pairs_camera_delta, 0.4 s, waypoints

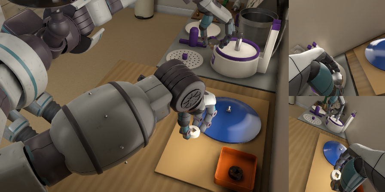R 134 89 778, 0 78 63, 70 -45 55, 30, tips 21 32 153, 30 83 154, 5 81 154. L 263 -204 1062, 1 77 64, -98 -12 16, 39, tips 21 -28 153, 30 -86 155, 6 -87 155. Base. Camera 676, -1 -77 -64

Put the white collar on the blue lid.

R: position x=+60 y=-46 z=+40 rotation rx=+0.3 ry=+20.7 rz=+16.7 grip=-15 thumb thumb_x=+1 thumb_y=+14 thumb_z=-3 index index_x=+0 index_y=-9 index_z=-2 middle middle_x=+0 middle_y=-4 middle_z=-2 | L: position x=+0 y=+0 z=+1 rotation rx=-0.2 ry=+0.2 rz=-0.1 grip=-14 thumb thumb_x=+1 thumb_y=-27 thumb_z=-7 index index_x=-1 index_y=+15 index_z=-4 middle middle_x=+1 middle_y=+10 middle_z=-4 | base forward=+0 left=+0 turn_left=+0.0
